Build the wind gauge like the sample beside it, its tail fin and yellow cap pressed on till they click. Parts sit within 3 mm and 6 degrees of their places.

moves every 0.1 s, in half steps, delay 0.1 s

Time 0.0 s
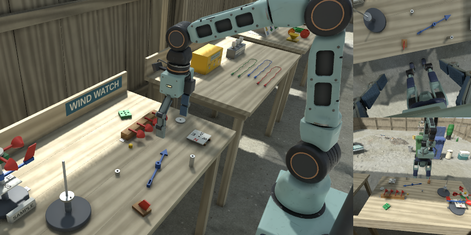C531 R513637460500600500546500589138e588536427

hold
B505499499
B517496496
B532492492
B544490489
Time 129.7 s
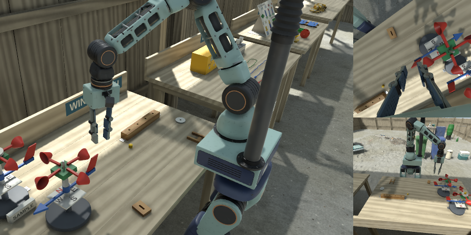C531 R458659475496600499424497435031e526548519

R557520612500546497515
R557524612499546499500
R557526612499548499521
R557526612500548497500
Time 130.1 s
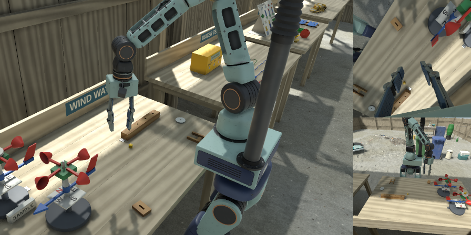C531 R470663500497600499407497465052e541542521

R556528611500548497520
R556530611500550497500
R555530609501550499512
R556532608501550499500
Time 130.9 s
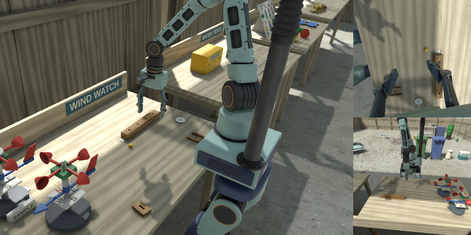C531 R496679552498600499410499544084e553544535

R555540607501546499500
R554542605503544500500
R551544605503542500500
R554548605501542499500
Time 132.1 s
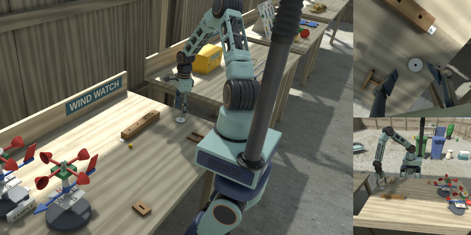C531 R527711613500600499469501595084e558571569

R501520507
R499506501
hold
hold
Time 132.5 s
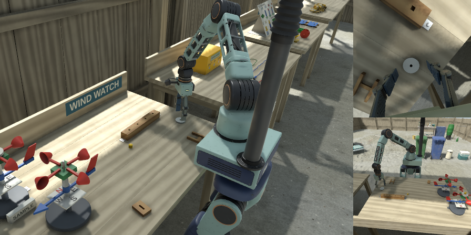C531 R528716616500600500470500595084e558575572

hold
R500510497
R503520495500500500486
R503526495
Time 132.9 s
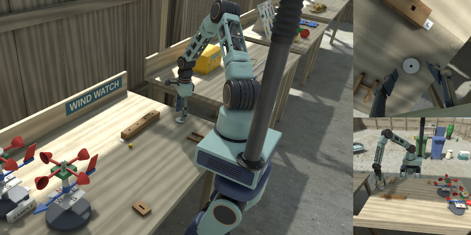C531 R528718616500600500470500595084e557576572

R502526496500500500485
R500522500
R500514500
R500506500
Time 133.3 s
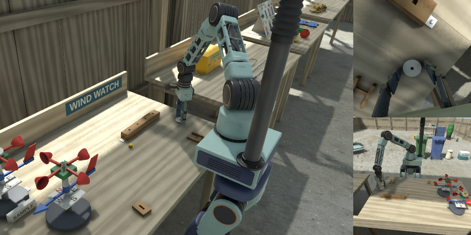C531 R529723615500600500470500595069e556579574

hold
hold
R499500499500500500472
hold
R500500500
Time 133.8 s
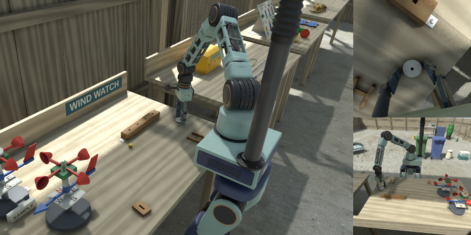C531 R529723615500600500470500595068e556579574

hold
hold
hold
hold
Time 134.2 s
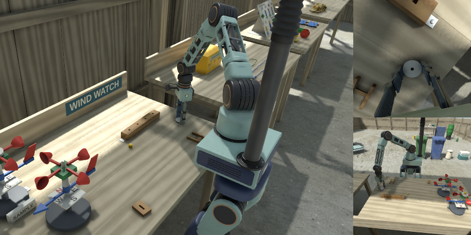C531 R529723615500600500470500595051e556579574

hold
R500484500
R497466497
R490448482
R479438468
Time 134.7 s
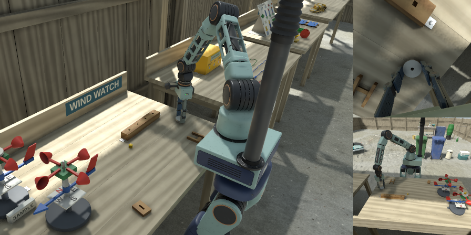C531 R528720615500600500470500595051e557577573

R462428443
R448424421
R440430409499502499500
R436436401
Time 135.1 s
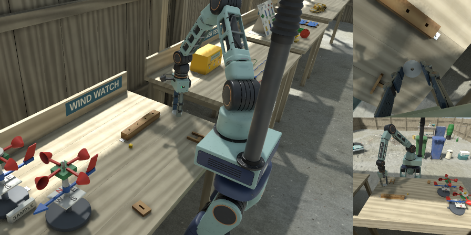C531 R521704603500600501470499595051e554563562

R434442398
R434446398
R434448398
R434450398499502501500
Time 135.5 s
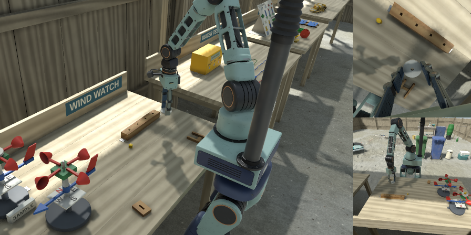C531 R507691581500600501471499596051e548551545

R432454397
R431456396497502500500
R430458394
R431458396
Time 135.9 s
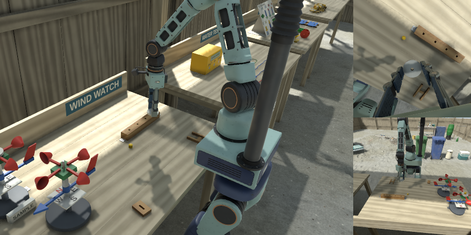C531 R492680558500600501472499596051e544544530

R431460396499500501500
R430462394499502501500
R431464396
R432466394
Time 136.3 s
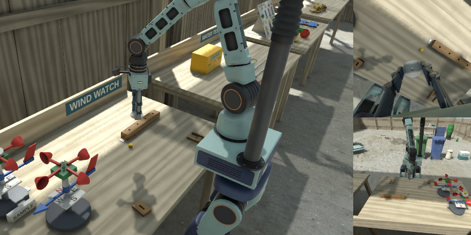C531 R477671534500600501473499596051e541542520

R432468394e473506481
R428468393499502501500
R428470393
R431472393
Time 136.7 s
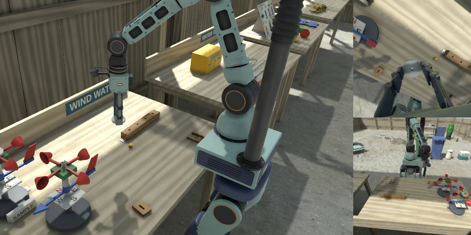C531 R462664511500600501474499597051e534543514

R430472391
R428476393499502501500
R428480393
R431484393
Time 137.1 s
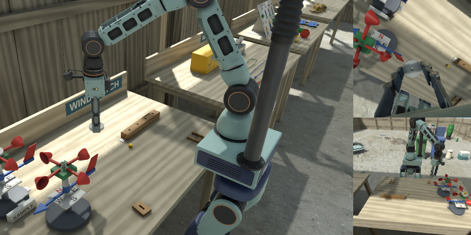C531 R447658486501600501475499597051e522548508

R431490393
R434500398
R445510418
R461518441
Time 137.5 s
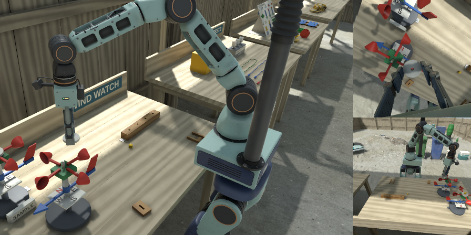C531 R432656463501600501475500597051e507559498

R477522465
R488522484
R496512496
R500504500
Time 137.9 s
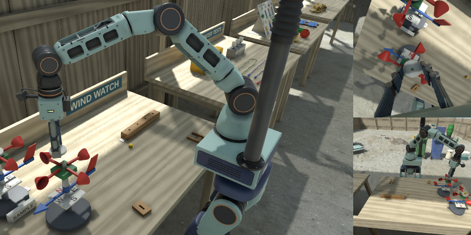C531 R426660454500600501475500597051e501566492

hold
hold
R509500492500502500500
R520502480
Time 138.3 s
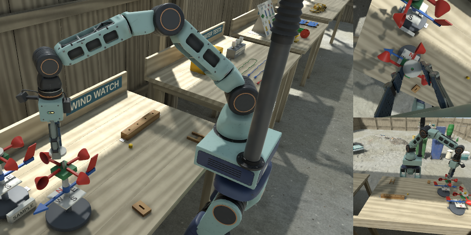C531 R426661454500600500475500597051e501566492

R524504476
R524508479
R513514488
R504518496
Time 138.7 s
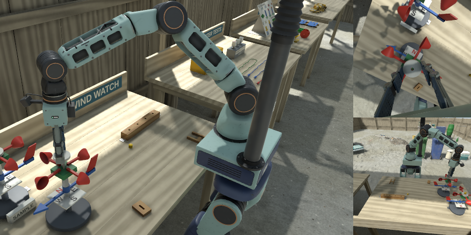C531 R430662449500600500476499597051e503563490

R500520500
R500518500
hold
hold
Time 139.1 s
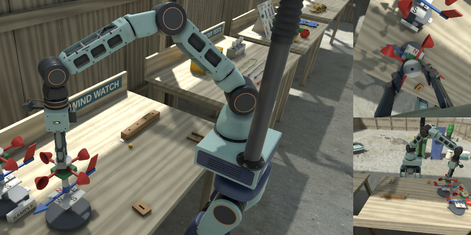C531 R431666449500600500476500597051e502564490

R500500500
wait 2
R500506500
R500512500
R499514501
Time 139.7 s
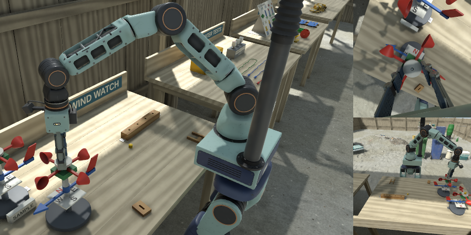C531 R431666449500600500476500597051e502565490

R499512501
hold
R500502500
hold
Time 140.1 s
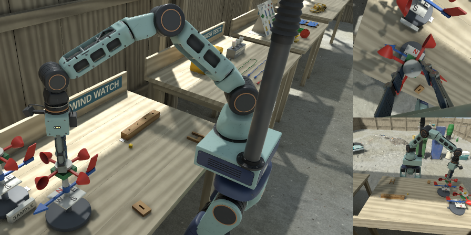C531 R431669449500600500476500597051e501566490

hold
R500500500500500500513
hold
hold
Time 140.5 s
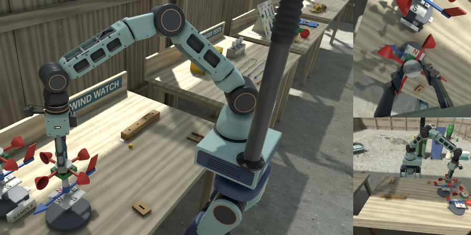C531 R431669449500600500476500597058e501565490

R500500500
R500492500
R500478500
R501460504
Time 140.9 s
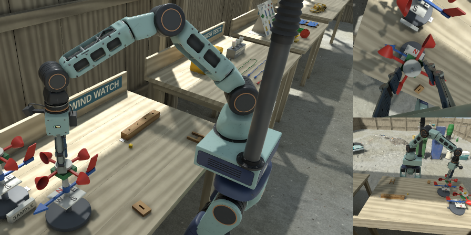C531 R431668449500600500476500597064e502565490

R504444510e518480514
R511444525500502500500e524474521
R519456542500506500500
R526472565500510500500
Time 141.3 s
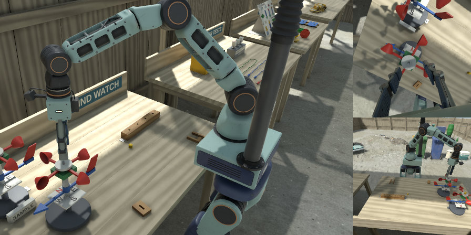C531 R433657453500600500478500597064e506561493

R535488590500514500500
R541504609500518500500
R546518615499522499500
R547532619500524497497
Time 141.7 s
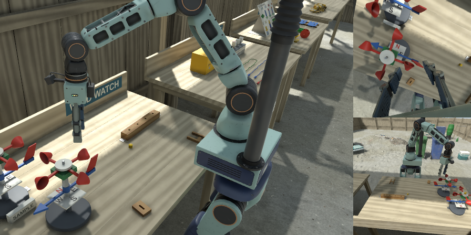C531 R440655473499600500489500599064e516552501

R546540617501524499500
R543546612501524499500
R543550609501524499500
R543556612501526499500
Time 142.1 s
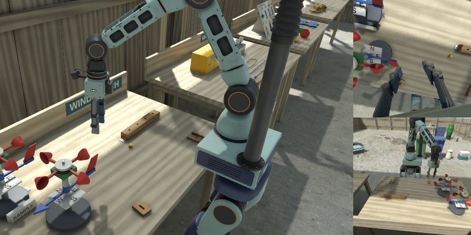C531 R450664499500600500508500600061e524547509

R542560610500526500500
R541564606500524500500
R541568603501524499500
R538574597501522499500
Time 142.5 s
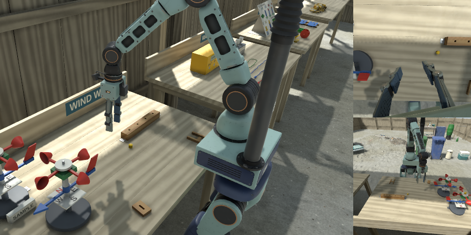C531 R460678523500600500527501596061e525548517

R538580597500522500500e481532557
R536586591500518500500e478538560
R531590580501514501500e473546554
R523588562503512500500e469550546
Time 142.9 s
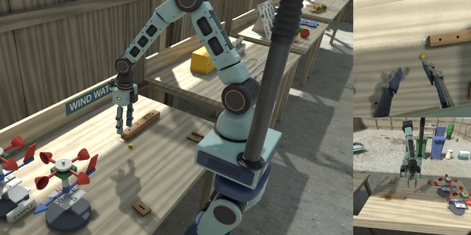C531 R468697543500600499541501591061e521555529

R516578542503508500500e468546534
R509562525501504501500
R505544512
R501524504
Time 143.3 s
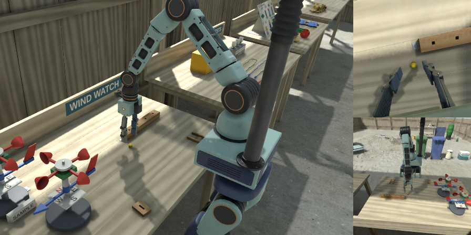C531 R471713552500600499546501589061e515566538

hold
hold
hold
hold
R504510499500500500496
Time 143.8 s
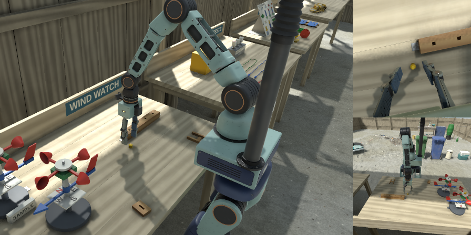C531 R471714552500600500546500589061e513568539

R509520498500500500476
R507528496
R503532497500502500481
R501526499
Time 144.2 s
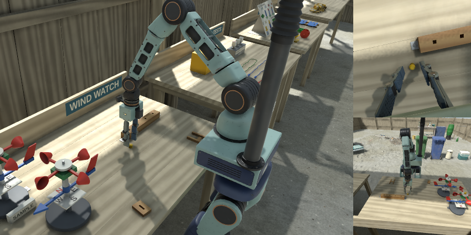C531 R472718551500600500546500589041e512570539

R501516501
hold
R500502500
R500500500500498500474
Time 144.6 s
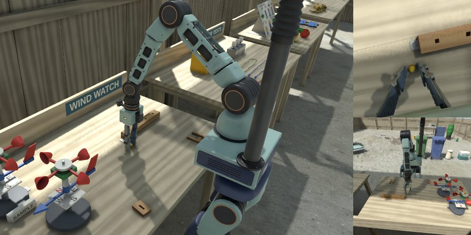C531 R473722551500600500547500588034e509573540

hold
hold
hold
hold
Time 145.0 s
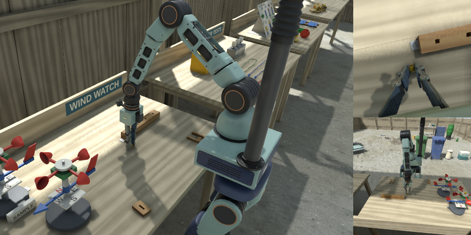C531 R473722551500600500546500589018e510573540

hold
R499484499
R499464496
R495434486
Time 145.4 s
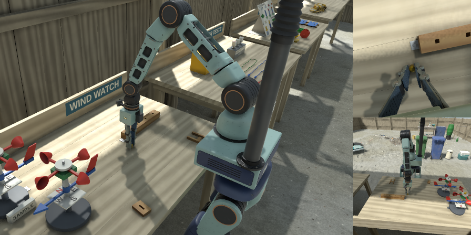C531 R472721551500600500546500589017e510572540

R489412472
R479398449
R470398430
R462404416
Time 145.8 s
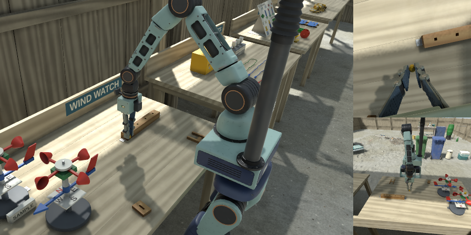C531 R470703545499600500546500589017e518560532

R460412407
R457418401
R456426400
R453430397
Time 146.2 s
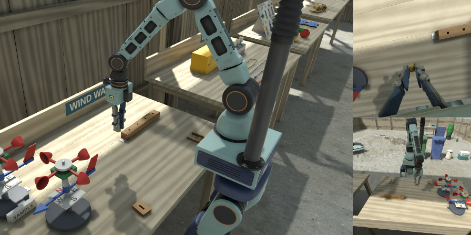C531 R462683525500600500546500589017e523550518

R455436395
R452440392
R452444392
R450448389
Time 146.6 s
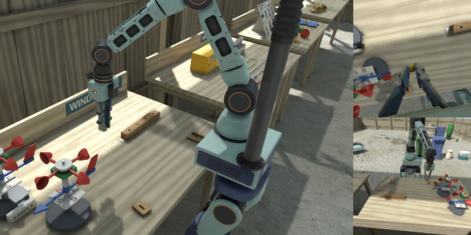C531 R451668502500600500546500589017e523548508

R450452387
R450458387499500501500
R450464387
R452478390
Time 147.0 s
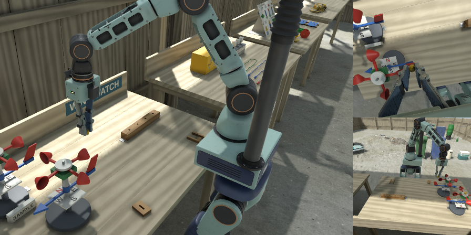C531 R440657477500600500546500589017e518550499

R455490398e454540463
R465506419
R473520443
R483526466
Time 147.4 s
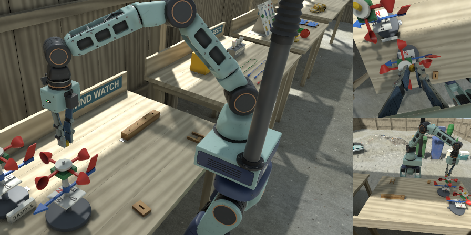C531 R431655455500600501546499589017e508559490

R492526485
R499516499
R500504500
hold
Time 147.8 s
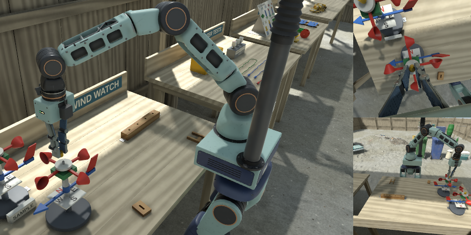C531 R429660451500600500546500589017e505562487

hold
R509502495
R515506490
R512510489
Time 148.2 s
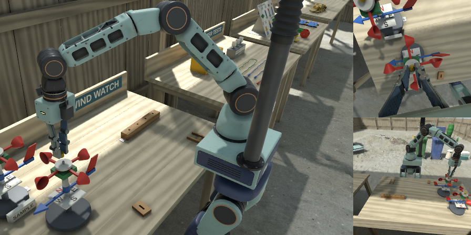C531 R430660450500600500546500589017e505562487

R505516493
R501520499
R500516500
R500508500
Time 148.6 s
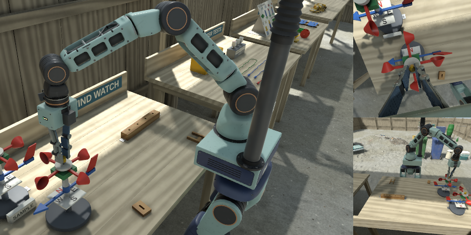C531 R431664449500600500546500589017e505562486

hold
hold
hold
R500510500
R500518500
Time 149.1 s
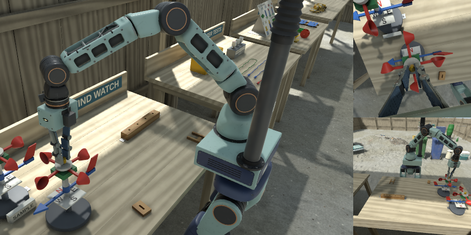C531 R431664449500600500546500589017e505562486

R500522500
R500528500
R500530500
hold
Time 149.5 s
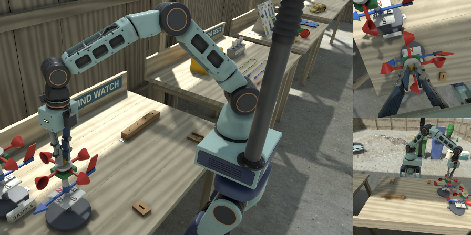C531 R431666449499600500546501589017e504563486

hold
hold
R500516500
R500510500
R500504500
